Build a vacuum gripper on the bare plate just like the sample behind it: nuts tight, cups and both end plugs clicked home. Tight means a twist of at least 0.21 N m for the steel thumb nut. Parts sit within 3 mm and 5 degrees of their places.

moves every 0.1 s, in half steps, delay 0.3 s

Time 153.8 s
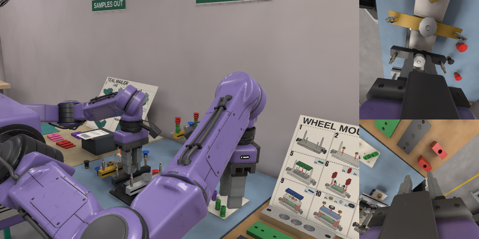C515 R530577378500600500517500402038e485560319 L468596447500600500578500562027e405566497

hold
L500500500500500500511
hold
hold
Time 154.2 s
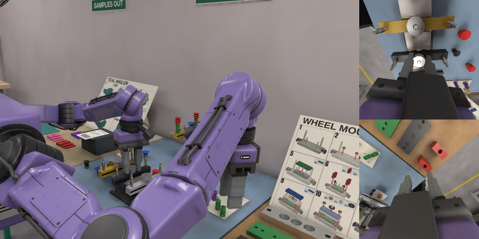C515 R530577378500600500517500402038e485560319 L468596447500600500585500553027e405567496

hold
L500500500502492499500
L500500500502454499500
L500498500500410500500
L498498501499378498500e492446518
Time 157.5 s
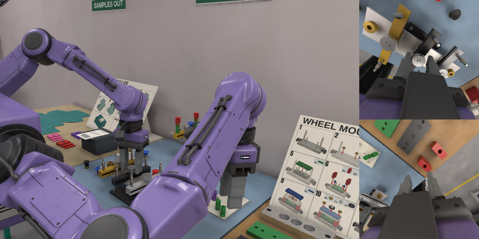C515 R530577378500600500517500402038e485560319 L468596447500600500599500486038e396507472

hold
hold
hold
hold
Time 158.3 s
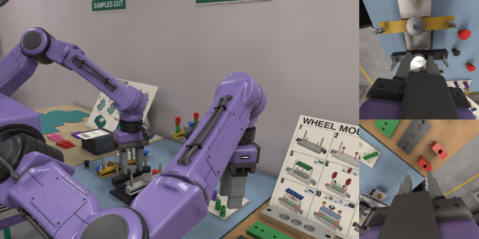C515 R530577378500600500517500402038e485560319 L468596447501600500585499553029e395506472

L500500500500526500500e503510518
L500500500500570500500
L500500500501608502500e508530553
L500500500501628502500
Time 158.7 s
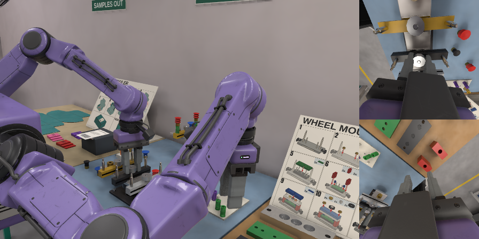C515 R530577378500600500517500402038e485560319 L468596447501600500587499550027e396506472

L500500500501632502500e510542558
L500500500501634502500
L500500500501634502500e510550552
L500500500501634502500
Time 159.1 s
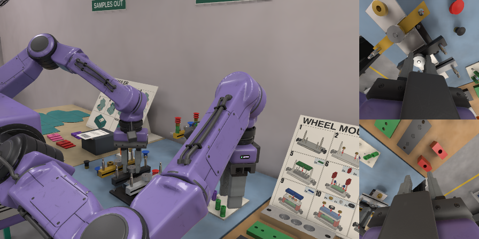C515 R530577378500600500517500402038e485560319 L468596447501600501598499480027e397512482

L500500500501634502500e511554543
L500500500501634502500
L500500500501632502500e511558534
L500500500501632502500
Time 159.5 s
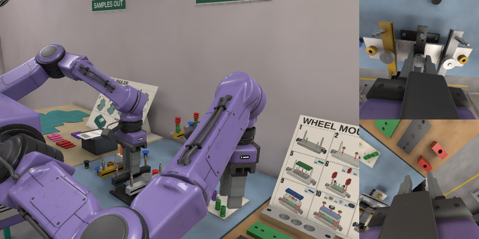C515 R530577378500600500517500402038e485561319 L468596447501600501551500414027e399521490

L500500500501634502500e510560526
L500500500501634502500
L499500498501634502500e511558517
L499500498500634500500
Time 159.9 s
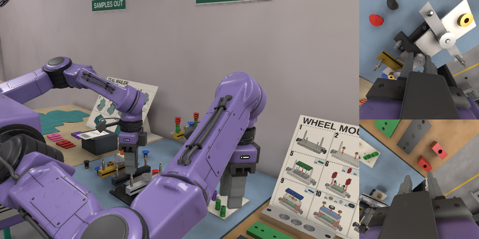C515 R530577378500600500517500402038e485561319 L468596447501600500470500404027e400531496

L499500498500634500500e513560510
L499500498500634500500
L499500498500634500500e510560504
L499500498500634500500e511560500
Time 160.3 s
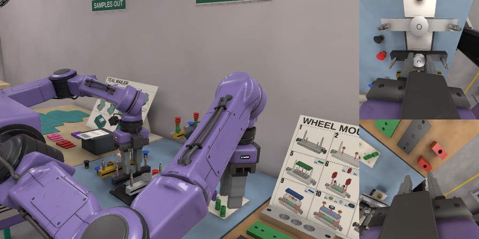C515 R530577378500600500517500402038e485560319 L468596447500600500409500458027e402541499

L499500498500632500500
L499500498500632500500e510558494
L499500498502634499500
L499500498502634499500e508560488
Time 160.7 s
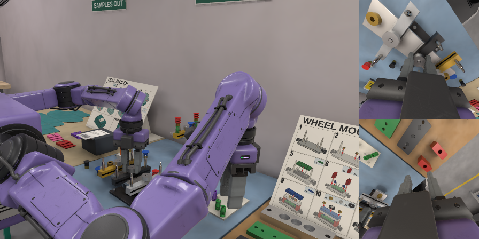C515 R530577378500600500517500402038e485561319 L468596447500600500408500539027e403551500

L499500498502634499500
L499500498500634500500
L499500498500634500500
L499500498500634500500e501522493
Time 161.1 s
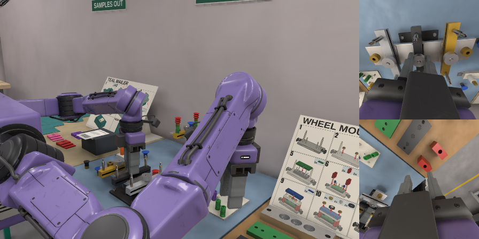C515 R530577378500600500517500402038e485561319 L468596447500600500467500594027e404561498

L500500500500634500500e501506497
L500500500502634499500e501504497
L500500500502634499500e502510495
L500500500502634499500
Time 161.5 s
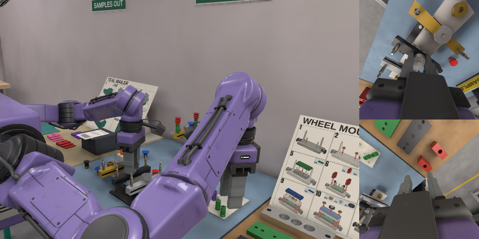C515 R530577378500600500517500402038e485560319 L468596447500600500547500588027e405566497

L500500500502610499500
L500500500502564499500
L500500500500526500500
hold
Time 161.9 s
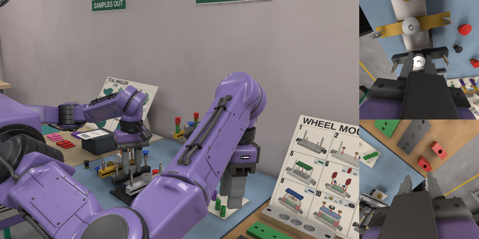C515 R530577378500600500517500402038e485561319 L468596447500600500596500528027e405569495

hold
hold
R500500500500500500487 L500500500500504500511
hold
hold
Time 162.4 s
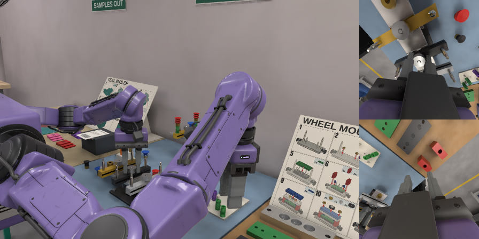C515 R530577378500600500517500402038e485561319 L468596447500600500598500518027e405570495

hold
R499494509 L498490501500498500500
R501486523 L498474501500492500500
R503490551 L496456506500478500500
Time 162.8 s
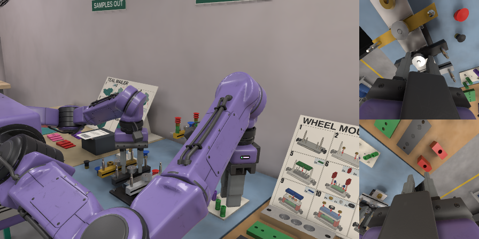C515 R530577378500600500517500402025e485561319 L468596447500600500599500516038e405570495

R503506578500498500500 L491446516500458500500e493446520
R504524602 L487444531500438500500
R504536613501496497500 L481446544500420500500
R503542615 L478452552498410501500
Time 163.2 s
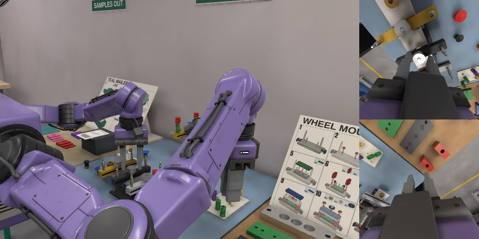C515 R531576384499600500517500402025e488555322 L468591447500600500597500524038e405563497

R503546615502496499500 L474456558498406501500e458430545
R504548613 L472462561500406500500e452438543
R504552613502498499500 L471466563500408500500e449442540
R505554610504498499500 L470470566500408500500e445446539
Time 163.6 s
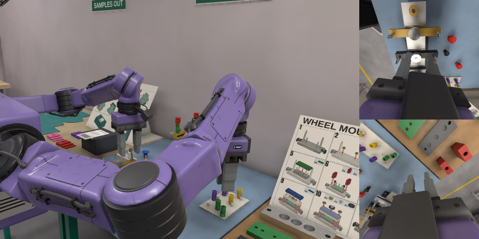C515 R531582403500600499519499402025e495544333 L464582455500600500574500568038e399550504

R505556610 L468472566500408500500e441450536
R504560606504496499500 L469476568500406500500
R503562600 L470480566498406501500
R502560581e517512575 L471482568498406501500
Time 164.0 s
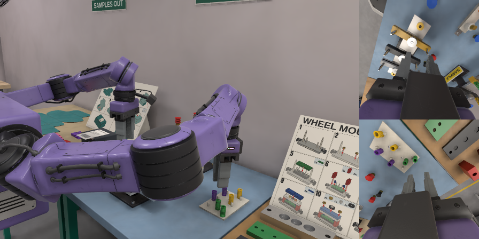C515 R532591423499600499521499402025e500538348 L459576466501600500524500597038e389541512

R503552555502498499500 L469482568501406502500
R501538530 L467484569501406502500e442464517
L469486568501408502500e443470514
R499506503 L467490569500408500500e445474513
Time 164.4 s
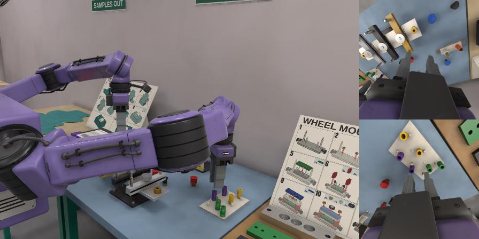C515 R532602440500600500522500403025e503539363 L454573479501600500466501594038e378532516

L467492569500408500500e445474509
L467496569500406500500e445474507
L468500571500406500500e450478505
L470504570500406500500e452482504
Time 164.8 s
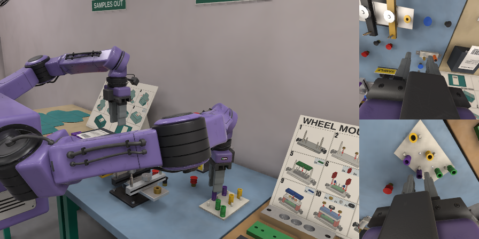C515 R532606442500600500523500403025e503540364 L449570489500600500424500565038e371528518

L469508568501406502500e457486504
L471516563501410502500
R500500500 L476522553500414500500
L483528539500430500500
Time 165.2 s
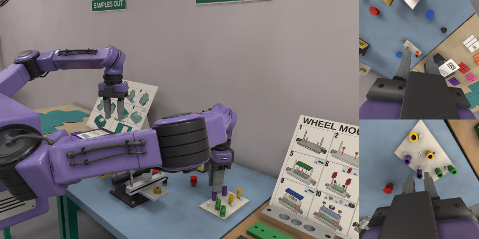C515 R532606442500600500523500403025e503540364 L442571503501600500400501505038e359524519

L490528523500454500500
L496522510500476500500
L499514503
hold
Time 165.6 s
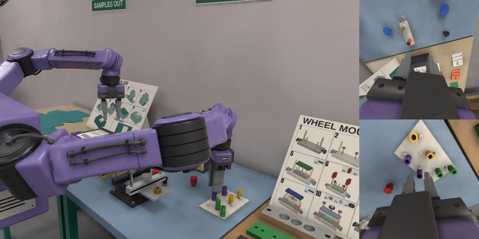C515 R532606442500600500523500403025e503540364 L438575513500600500410500456038e354523520

hold
hold
R500514500
R499530498499500498500
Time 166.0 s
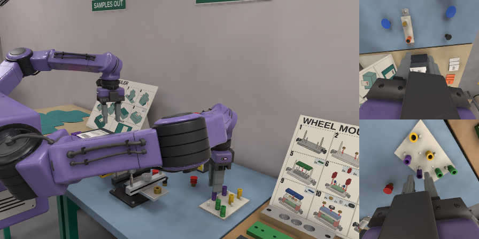C515 R532606442500600500523500403025e503540364 L438577513500600500413500450038e354523520

R499536498
R499532498
R500518500
R500508500
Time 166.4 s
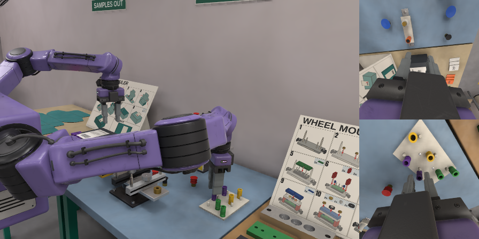C515 R532610442500600500523500403025e504541364 L438577513500600500413500450038e354523520

hold
hold
R500500500500500500475
hold
hold
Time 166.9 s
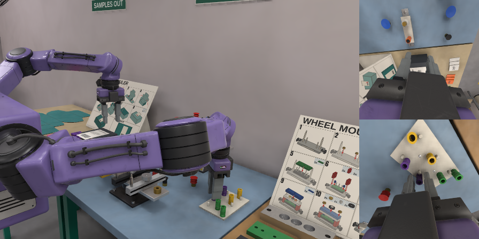C515 R532612442501600500523500403025e504541364 L438577513500600500413500450038e354523520

hold
R497488499
R492468497
R473448491e494484481
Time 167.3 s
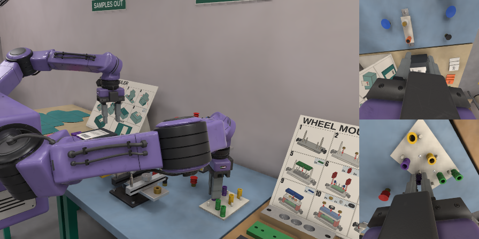C515 R532612442501600500523500403014e504541365 L438577513500600500413500450038e354523520

R445436485e490480465
R418434479e488480453
R402434475
R394440471
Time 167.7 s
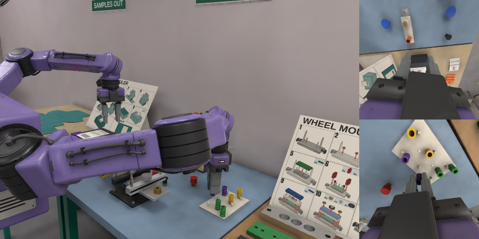C515 R528605441501600500523500403014e503539361 L438577513500600500413500450038e354523520

R394444471
R391448470
R391448470e485484467
R389452469
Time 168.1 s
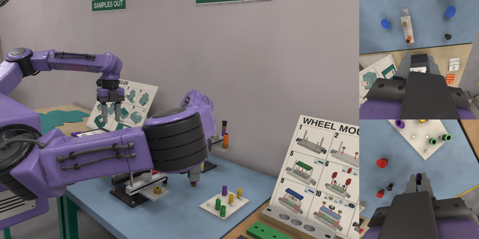C515 R510594436502600501523500403014e500535352 L438577513500600500413500450038e354523520

R387454470
R387460470
R389466471
R406482475e490484491
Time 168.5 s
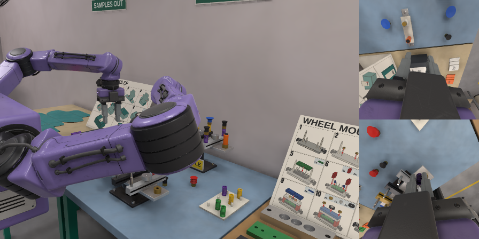C515 R491585431501600501523500403014e497531347 L438577513500600500413500450038e354523520

R432500482499500503500
R461510488 L500500500
R483510494
R493504499
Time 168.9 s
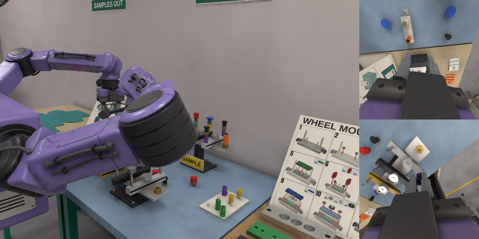C515 R474581426501600500523500403014e495528345 L437577513500600500413500450038e354523520

hold
hold
hold
R500502500
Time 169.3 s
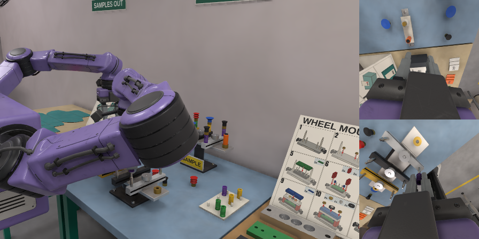C515 R472582425500600500523500403014e495528345 L438577513500600500413500450038e354523520

R502506499
R500510500
R500514500
R500526500
R500536500
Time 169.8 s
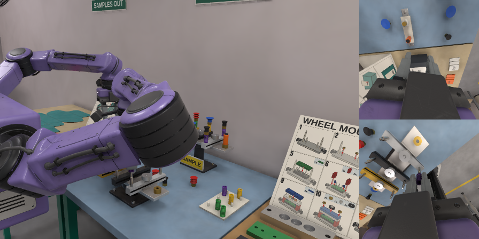C515 R472583425500600500523500403014e495528345 L438577513500600500413500450038e354523520

R500540500
R500538500
R499532498
R499526498
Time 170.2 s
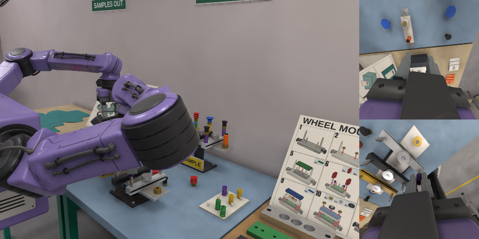C515 R472588425500600500523500403014e496530345 L438577513500600500413500450038e354523520

R500516500
hold
hold
hold
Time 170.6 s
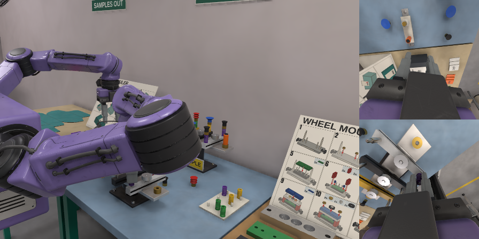C515 R472593425500600500523500403014e497531345 L438577513500600500413500450038e354523520

R500500500500500500511
hold
hold
hold
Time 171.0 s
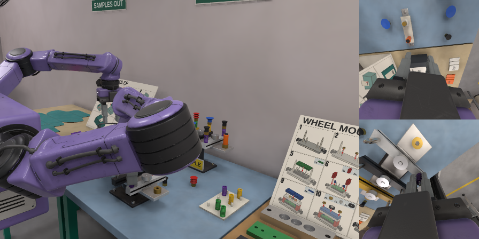C515 R472594425500600500523500403016e497532345 L438577513500600500413500450038e354523520

R500488500
R502466499e497496497
R523448504500498500500
R555442508500496500500
R587456513500494500500
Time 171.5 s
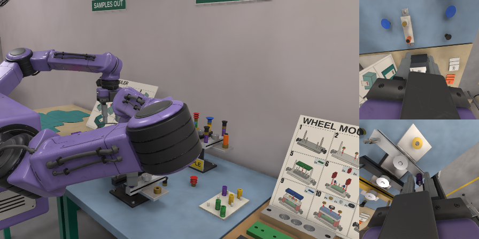C515 R472593425500600500523500403025e497531345 L438577513500600500413500450038e354523520

R608478517500494500500
R617500518500494500500
R621514518500492500500e513520516
R621524518499492498500e514518520
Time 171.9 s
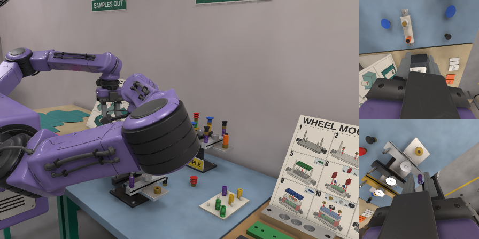C515 R482583427500600500526500403025e496531344 L437577513501600500413500450038e354523520

R620530519499492498500e517520526
R617536518499492498500
R617540518499492498500
R615544519501492497500
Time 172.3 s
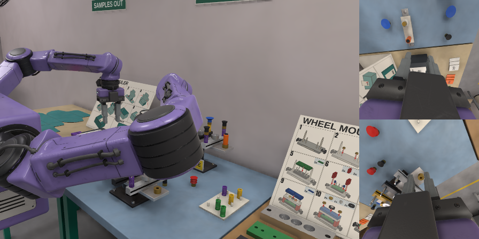C515 R504586430499600500530500405025e499534347 L438577513501600500413500450038e354523520

R615548519501492497500
R610552516501492497500
R604556517501492497500e516528552
R585554513501494497500
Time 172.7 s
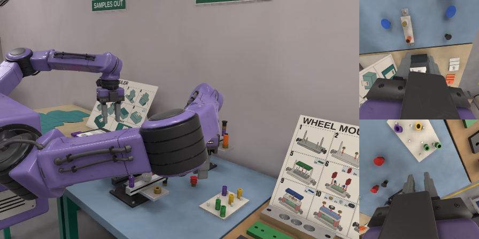C515 R524593434499600500534500406025e501537355 L438577513500600500413500450038e354523520

R558550509
R533538506501498497500
hold
hold
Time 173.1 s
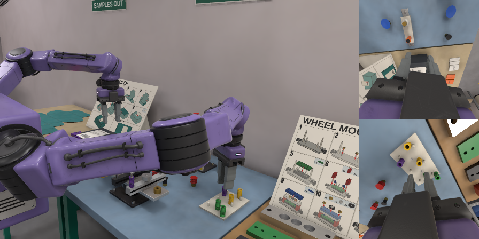C515 R542602437499600500538500408025e504541363 L438577513500600500413500450038e354523520

hold
R500516500
R500530500
R499536498
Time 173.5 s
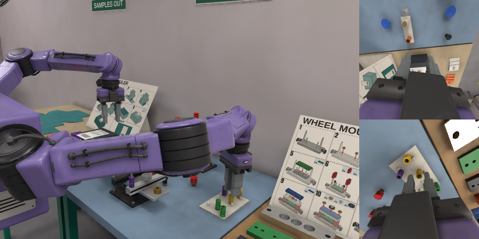C515 R544606437500600500539500408025e504542364 L438577513500600500413500450038e354523520

R498530501
R500518500
hold
R500502500
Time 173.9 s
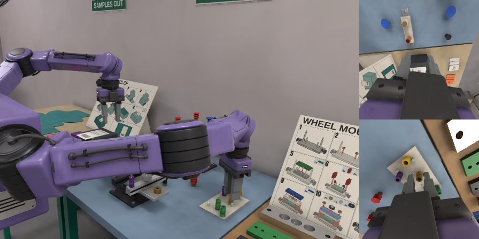C515 R545611437500600500539500408025e504543364 L438577513500600500413500450038e354523520

hold
hold
R499500498500498500475
hold
hold
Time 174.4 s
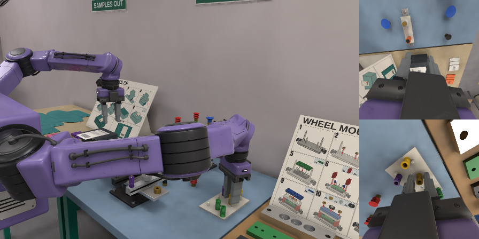C515 R544612437500600500539500408025e504544365 L438577513500600500413500450038e354523520

hold
R498488501
R494468500
R477446501e495486483
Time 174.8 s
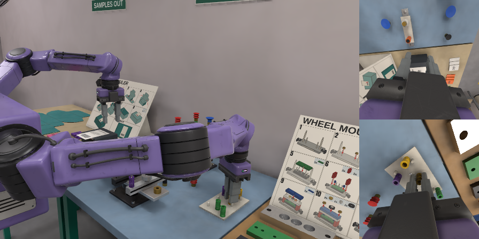C515 R544612437500600500540500408014e504544364 L438577513500600500413500450038e354523520

R446432500
R416432501
R399436500500500500500
R390446501
